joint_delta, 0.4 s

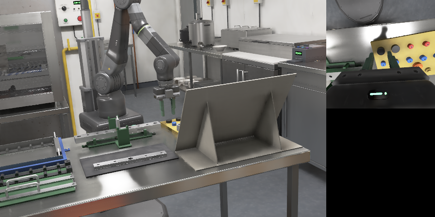R joints -29 29 107 0 44 40, 426 127 61, 0 0 -100, 19 98 0, 40. Torso joints 470. Base. Camera 1858 -686 524, -85 47 -26, 50 86 -8

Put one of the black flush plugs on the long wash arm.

R500535510500455500500 B500500500
